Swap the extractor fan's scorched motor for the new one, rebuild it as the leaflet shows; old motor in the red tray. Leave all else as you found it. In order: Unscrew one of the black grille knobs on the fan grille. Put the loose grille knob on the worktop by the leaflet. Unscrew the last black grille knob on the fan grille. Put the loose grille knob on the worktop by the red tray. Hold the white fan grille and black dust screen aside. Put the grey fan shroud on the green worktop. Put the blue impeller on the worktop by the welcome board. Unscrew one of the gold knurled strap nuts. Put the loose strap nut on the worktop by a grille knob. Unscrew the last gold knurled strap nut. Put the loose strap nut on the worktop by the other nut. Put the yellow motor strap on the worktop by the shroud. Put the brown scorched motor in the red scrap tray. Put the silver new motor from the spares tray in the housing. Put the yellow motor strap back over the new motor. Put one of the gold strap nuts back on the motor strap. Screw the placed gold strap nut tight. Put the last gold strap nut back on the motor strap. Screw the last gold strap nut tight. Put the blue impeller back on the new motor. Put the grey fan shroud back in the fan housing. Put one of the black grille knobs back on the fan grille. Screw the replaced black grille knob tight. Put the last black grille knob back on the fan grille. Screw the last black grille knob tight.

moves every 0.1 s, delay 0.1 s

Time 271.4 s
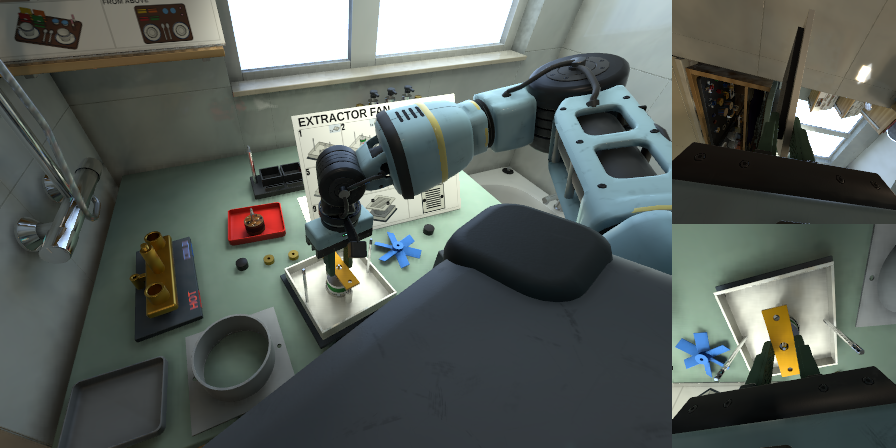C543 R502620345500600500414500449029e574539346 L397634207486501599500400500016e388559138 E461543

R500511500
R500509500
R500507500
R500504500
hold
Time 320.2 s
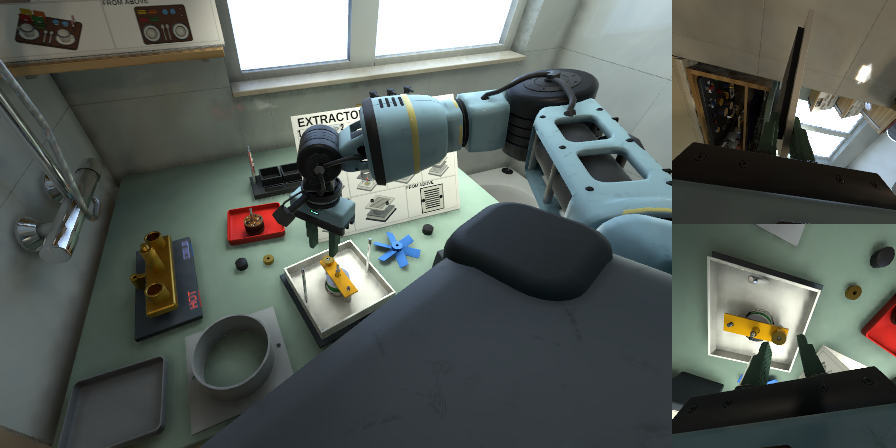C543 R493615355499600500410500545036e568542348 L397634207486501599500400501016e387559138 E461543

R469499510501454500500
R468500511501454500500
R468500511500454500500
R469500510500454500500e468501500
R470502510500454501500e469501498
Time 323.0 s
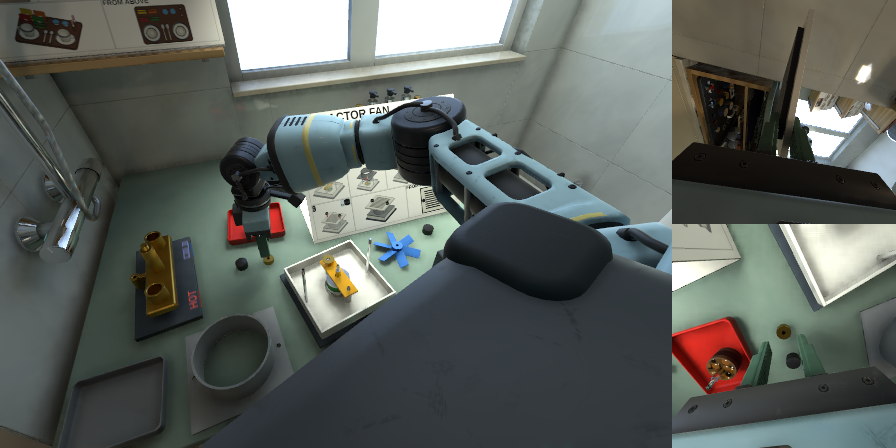C543 R461627366499600500519500402036e533552347 L396634207486501599500400501016e387559138 E461543

R501520500
R500523500
R500520500
R501513500
R501506500
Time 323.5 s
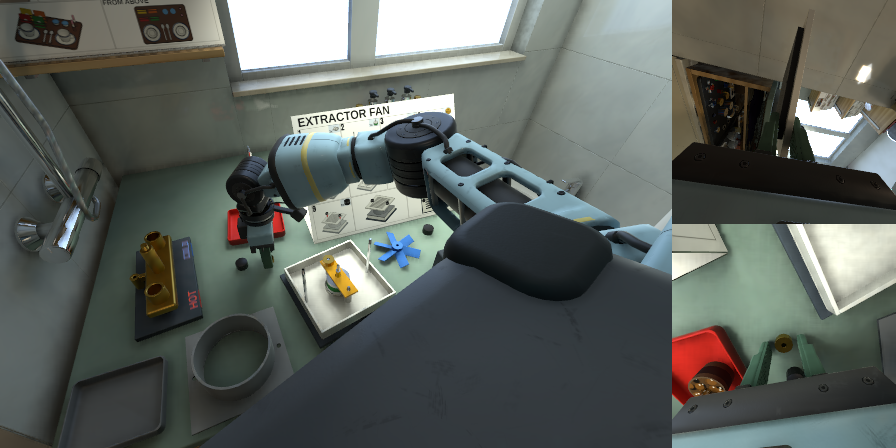C543 R461637366500600500519500402036e532557347 L397634207486501599500400501016e387559138 E461543

R500503500
hold
R500500500500500500464
hold
hold
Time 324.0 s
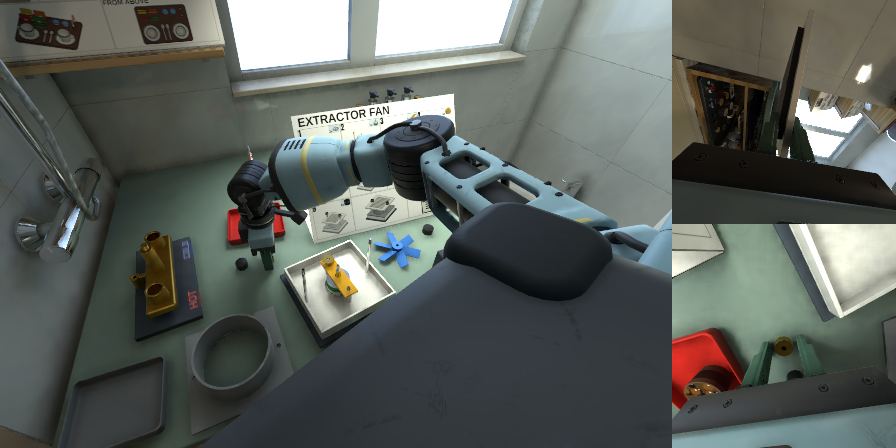C543 R461638366499600500519500402028e532558346 L397634207486501599500400501016e387559138 E461543

hold
hold
R500500500
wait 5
R500494500500499500500
R500487500500495500500
R500475500500482500500
R501467500500469500500e505479504
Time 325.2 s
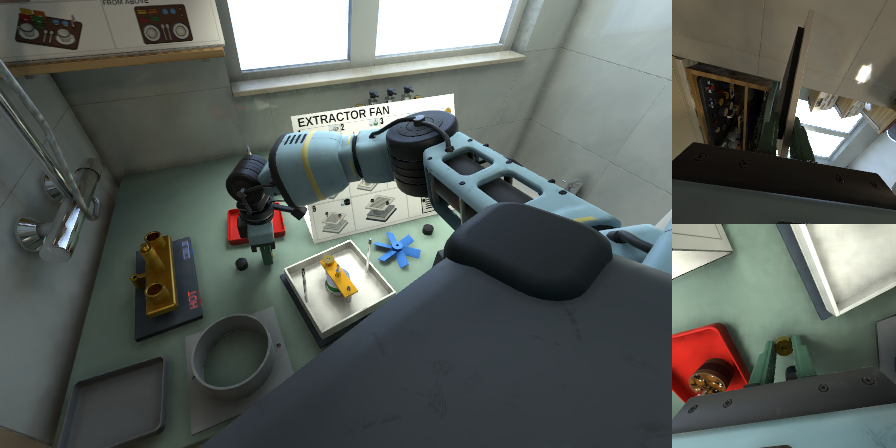C543 R461634366499600500525500403023e532557347 L397634207486501599500400500016e387559138 E461543

R503460498500460500500
R508462495500456499500
R514466491500454500500
R520474487500454500500
R527482483499453500500
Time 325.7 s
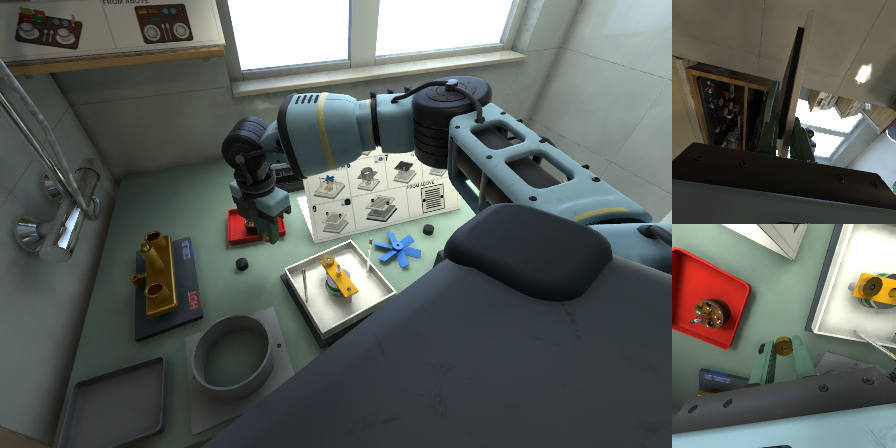C543 R466615363499600501586501449023e539546349 L397634207486500599500400500016e388559138 E461543

R532488480499453499500
R537494477500453499500
R540498475500454500500e541496498
R542501473499453500500e542497496
R542500473499453500500e541499494
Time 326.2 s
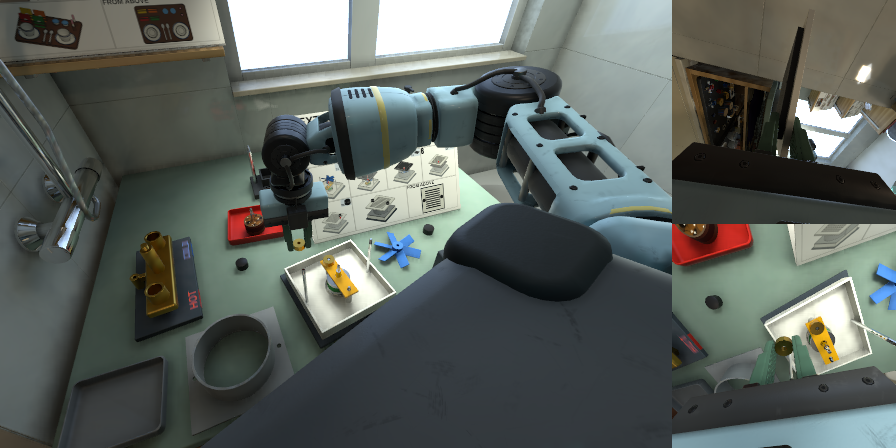C543 R485611351499600501594500533023e558543349 L397634207486500599500400500016e387559138 E461543

R542501473500454499500e541501492
R541501474500454499500e539502490
R533507479499457500500e531503491
R523513486499463500500
R512514493500473500500
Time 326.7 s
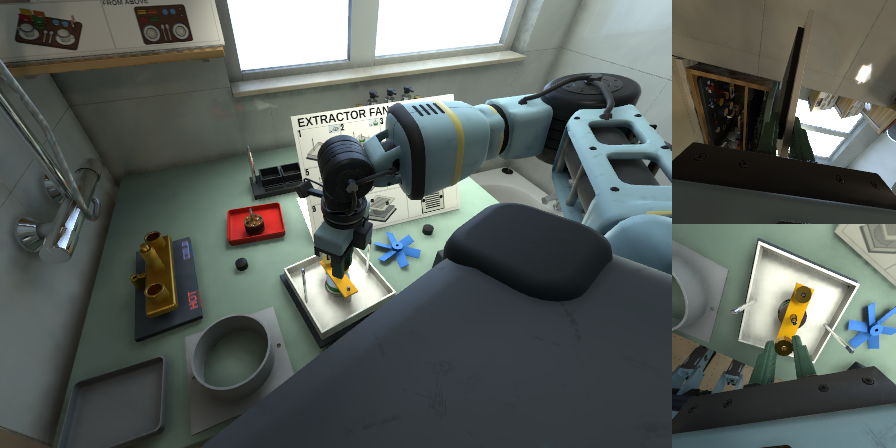C543 R505613338499600500539500592023e579543345 L397634207486501599500400501016e387559138 E461543

R504510498500485500500
R501507499500493499500
R500503500500497500500
R499500500500499500500
R500500500
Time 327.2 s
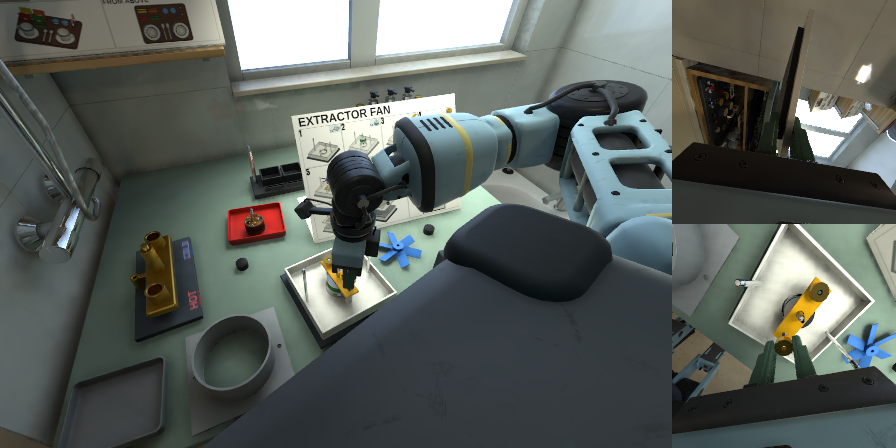C543 R507617337500600500518500598023e582545344 L397634207486501599500400500016e388559138 E461543

hold
R500500500
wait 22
R500506500
R500512500
R501513499
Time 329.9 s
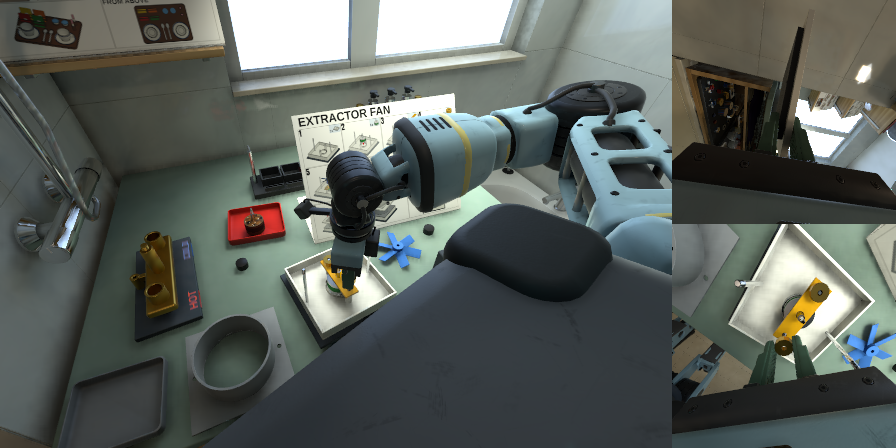C543 R507617337500600500518500598023e581545344 L397634207486501599500400500016e387559138 E461543

R501511499
R500510500
R500509500
R500505500
hold
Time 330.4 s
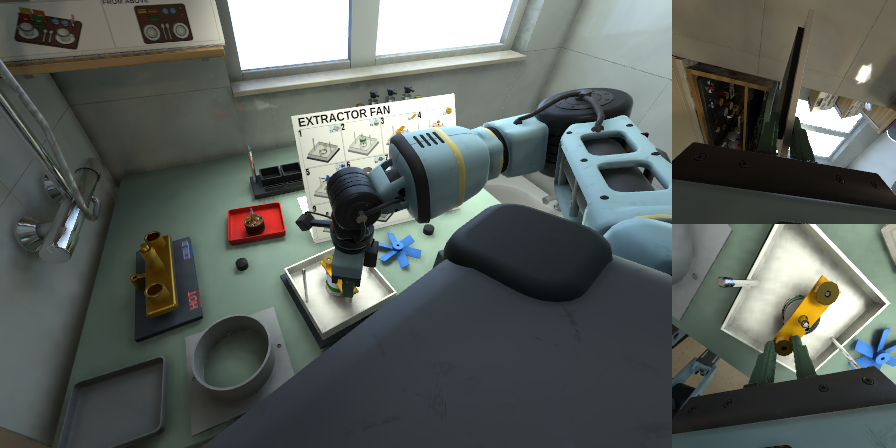C543 R507624336500600500518500598023e581548344 L397634207486501599500400501016e388559138 E461543

hold
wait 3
R500501500500522500500
R500501500500545500500e500500500
R500501500500554500500
R500501500500555500500
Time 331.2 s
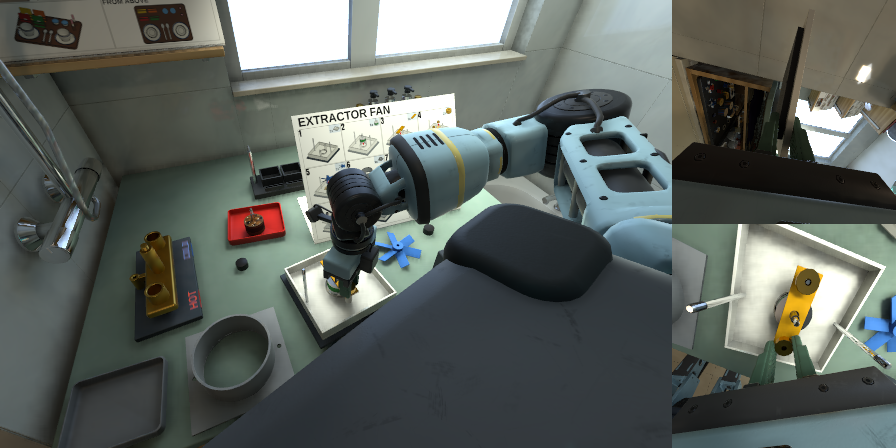C543 R507624336500600500557500583023e581548344 L397634207486501599500400501016e387559138 E461543

R500501500500554500500
R500501500500555500500
R500501500500555500500e500500500
R500501500500555500500
R500501500500554500500
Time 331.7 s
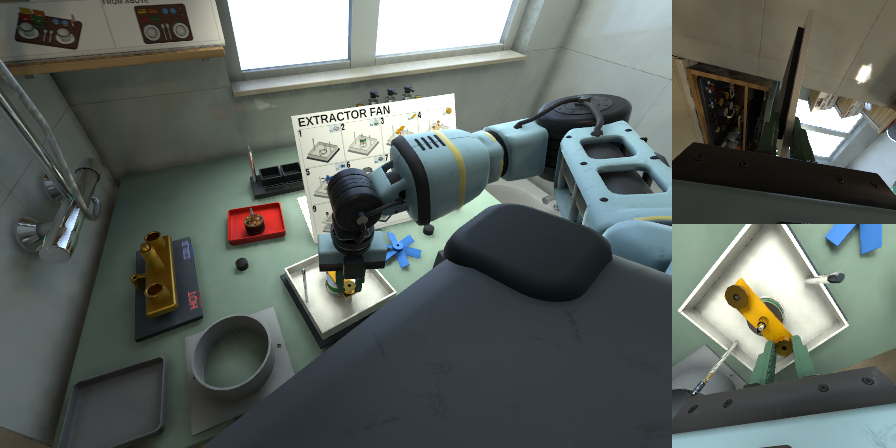C543 R507624337500600500600500496023e581549344 L397634207486501599500400500016e387559138 E461543

R500501500500554500500
R500501500500555500500e499501500
R500501500500555500500
R499501500500554500500
R499500500500554500500
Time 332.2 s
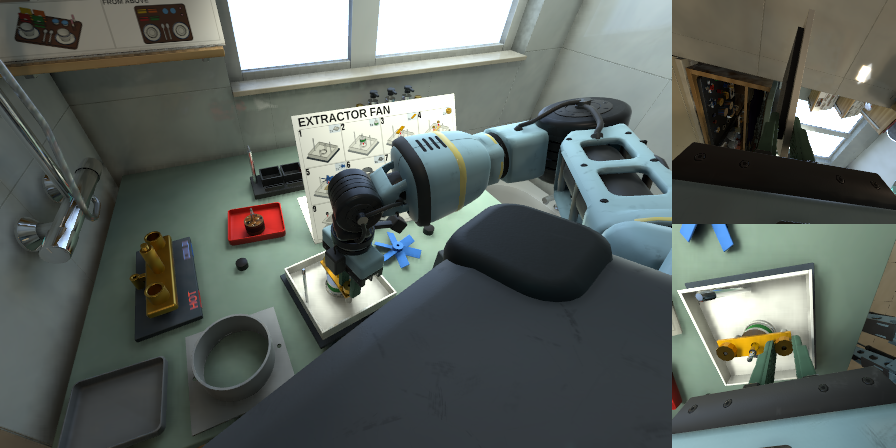C543 R507624337500600500551501414023e582550344 L397634207486501599500400501016e387559138 E461543

R499500500500555500500e499501500
R499500500500554500500
R499500500499554500500
R499500500499554500500
R499500500500554500500e500501500
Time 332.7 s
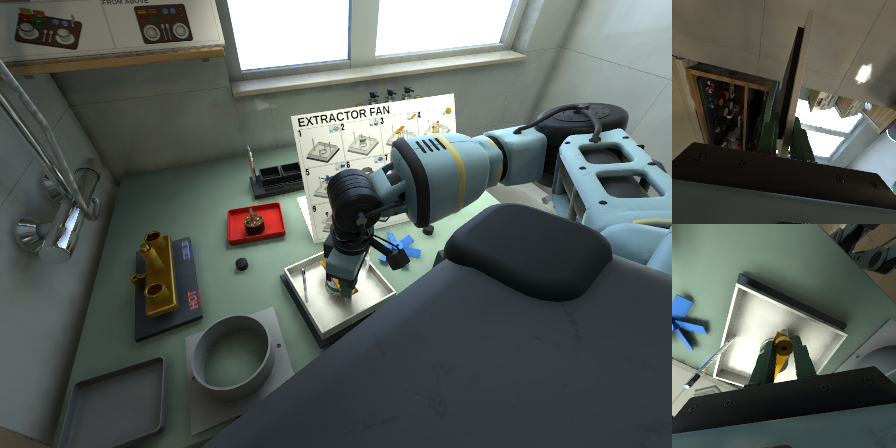C543 R507624337500600500454500411023e582552344 L397634207486501599500400500016e387559138 E461543

R499500500500554500500
R499500500500555500500
R500500500500554500500
R500500500500554500500e500501500
R500500500500554500500
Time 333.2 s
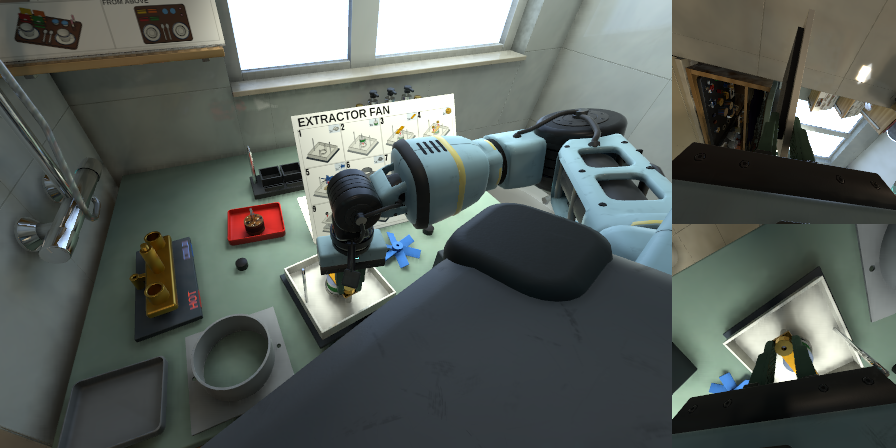C543 R507624336500600500400500492023e582554344 L397634207486501599500400501016e387559138 E461543

R500500500500554500500
R500500500500551500500
R500500500500532500500
hold
R500500500500502500500
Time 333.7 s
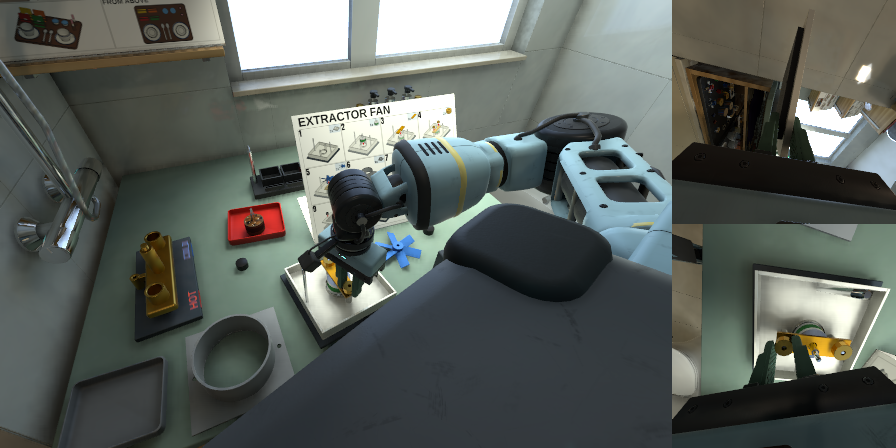C543 R507624336500600500424500564023e582555343 L397634207486501599500400500016e387559138 E461543

hold
hold
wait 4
R500500500500500500513
hold
hold
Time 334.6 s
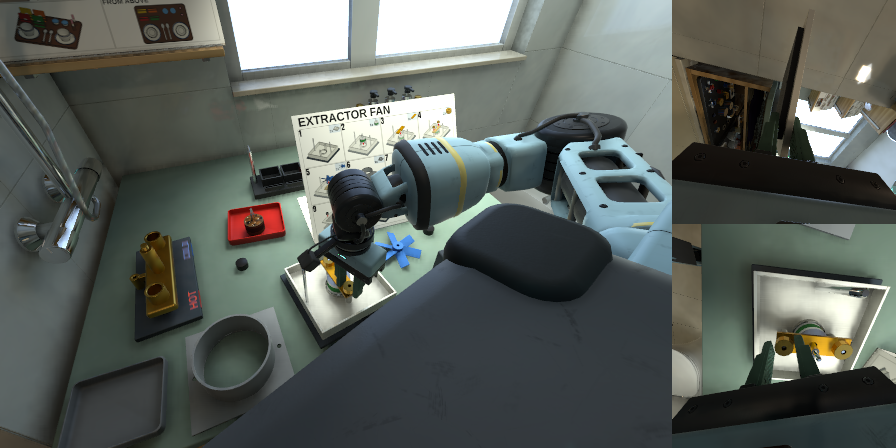C543 R507624336500600500424500565035e582555343 L397634207486501599500400501016e387559138 E461543

hold
R500500500500497500500e499497500
R500500500500480500500e498495501
R500500500500459500500
R500501500500449500500
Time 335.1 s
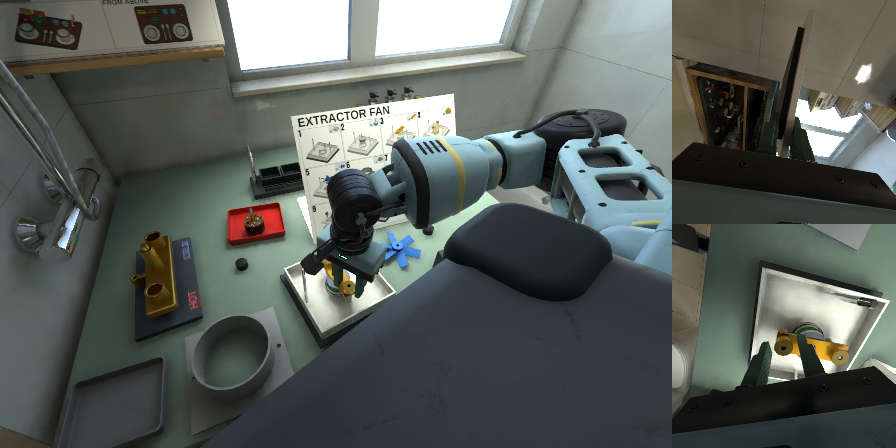C543 R507624337500600500412500548036e582554343 L397634207486501599500400501016e387559138 E461543

R500499500500446500500
R500500500500446500500
R500500500500446500500e499496500
R500500500500446500500
R500500500500445500500
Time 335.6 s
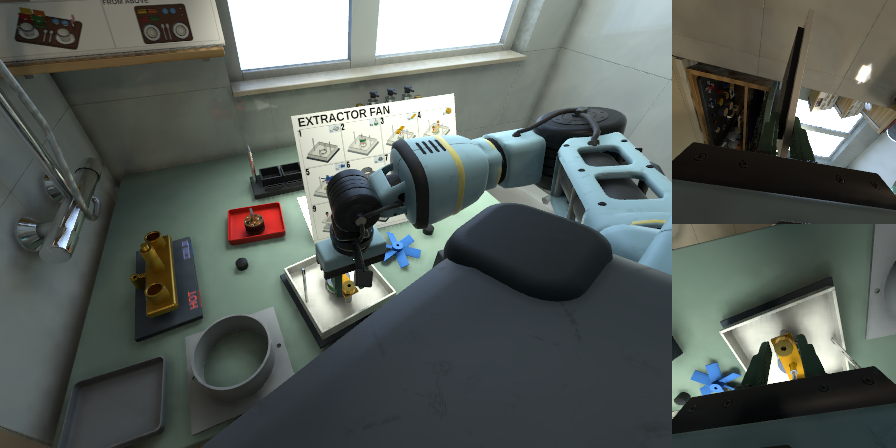C543 R506624337500600500412500452036e582553344 L396634207486500599500400500016e387559138 E461543

R500501500500446500500
R500500501500446501500e500495501
R500499501500446501500
R500500500500446500500
R500500500500446500500
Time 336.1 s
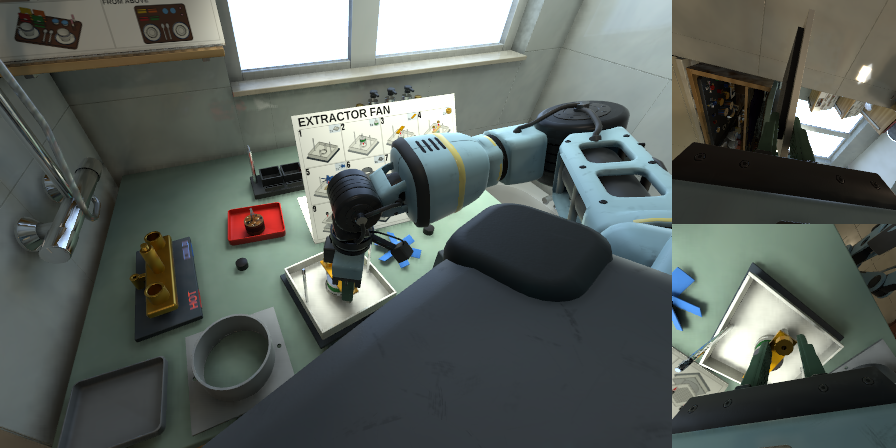C543 R507624337499600500494500400036e582551344 L397634207486501599500400501016e387559138 E461543

R500500500500446500500
R501500500500446500500e499496500
R501500500500446500500
R500500500500446500500
R500501499500446500500
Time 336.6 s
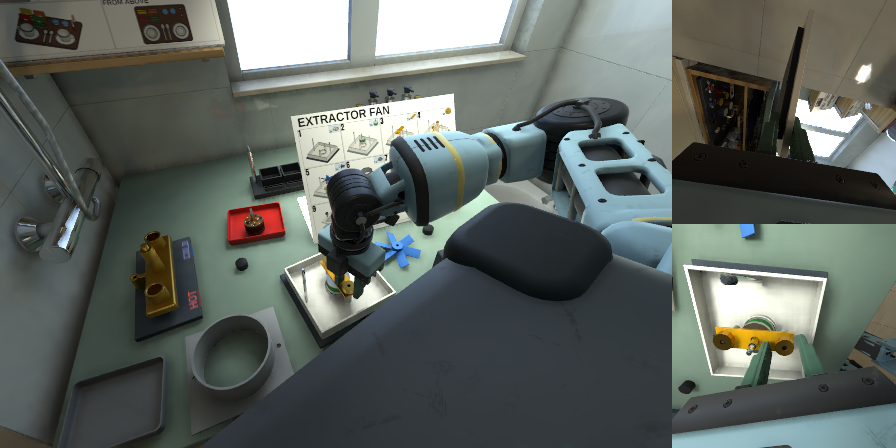C543 R507624337500600500581500441036e581550344 L397634207486500599500400500016e387559138 E461543

R500500500500445500500e499496501
R500499500500446500500
R500499500500446500500
R500500500500446500500
R500501500500447500500e499497500
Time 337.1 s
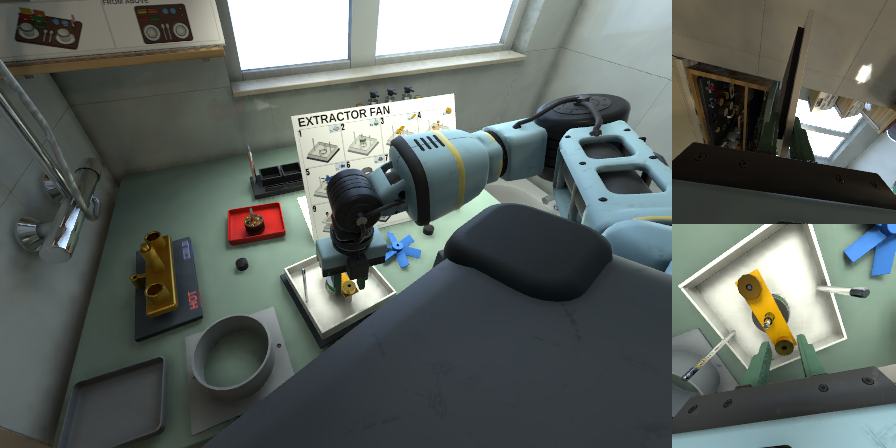C543 R507624337500600500593500538036e581549344 L397634207486501599500400501016e387559138 E461543

R500500500500446500500
R500499500500445500500
R500501500500449500500e499497501
R500500500500467500500
R500499500500487500500
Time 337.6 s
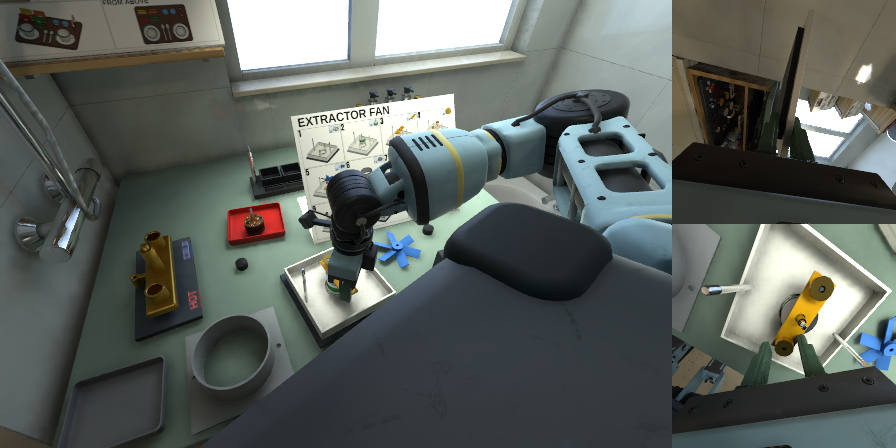C543 R507624337500600500523500597036e580548344 L397634207486501599500400501016e387559138 E461543

hold
R500500500500500500464
hold
hold
hold
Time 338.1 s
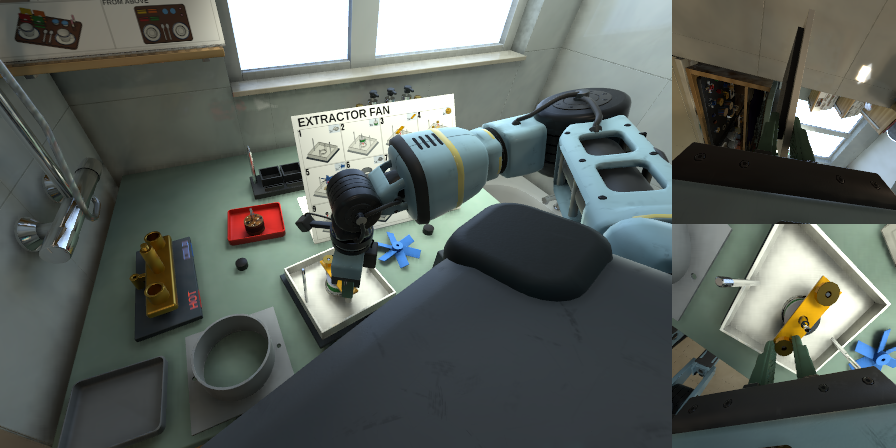C543 R507624337500600500518500598023e580548345 L397634207486501599500400501016e387559138 E461543

R500500500500503500500
R500500500500521500500
R500500500500541500500
R500500500500551500500
R500500500500554500500e500500500
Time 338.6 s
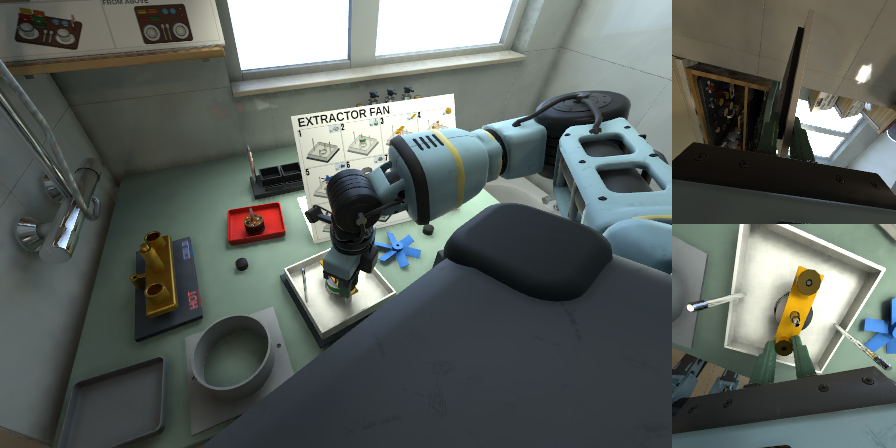C543 R507624337500600500555500584023e581549344 L397634207486501599500400501016e387559138 E461543

R500500500500554500500
R500500500500554500500
R500500500500555500500
R500500499500554500500e500501500
R500500499500555500500
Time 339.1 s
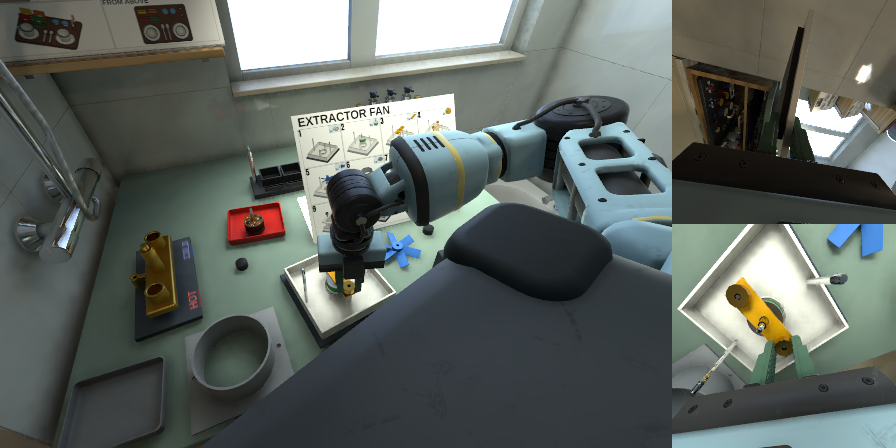C543 R507624337500600500600500498023e581550344 L397634207486501599500400501016e387559138 E461543

R500500499499554500500
R499500499499554500500
R499500500500554500500e499500500
R499500500500554500500
R499500500500554500500
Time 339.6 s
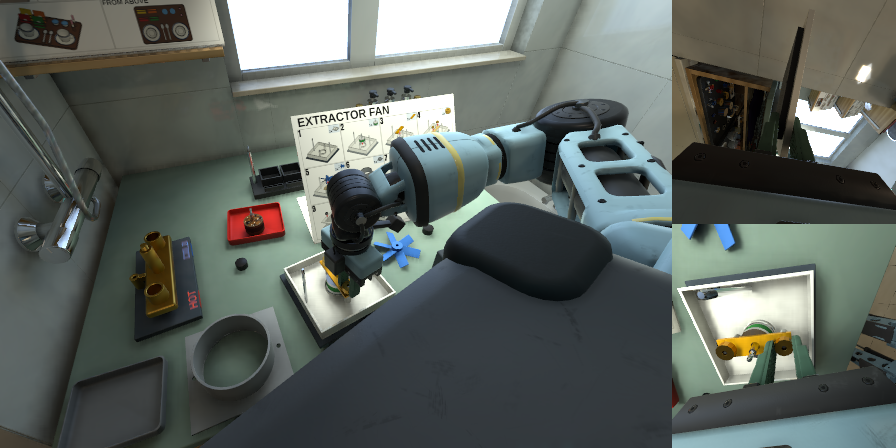C543 R506624337500600500552500415023e581551344 L396634207486500599500400500016e387559138 E461543

R499500500500554500500
R499500500500555500500e500501500
R499500500500554500500
R499500500500554500500
R499500500500554500500
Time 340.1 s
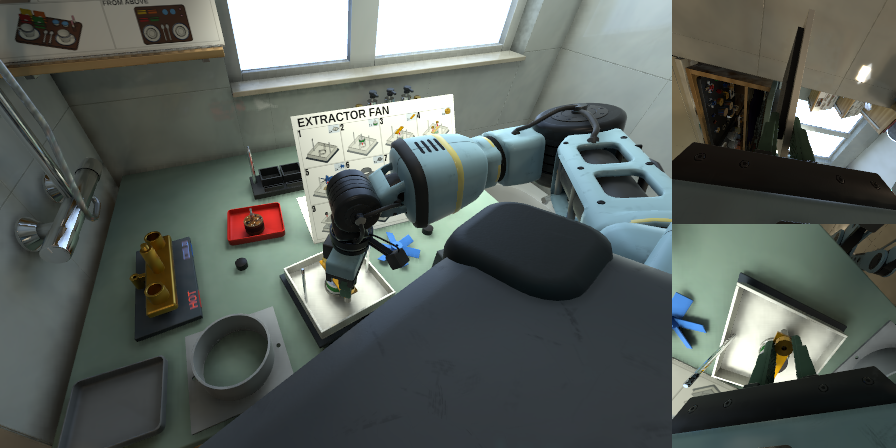C543 R506624337500600500456500410023e581552344 L396634207486501599500400501016e387559138 E461543

R499500500500554500500e500501501
R499500500500554500500
R499500500500554500500
R499500500500554500500
R500500500500554500500e500500500
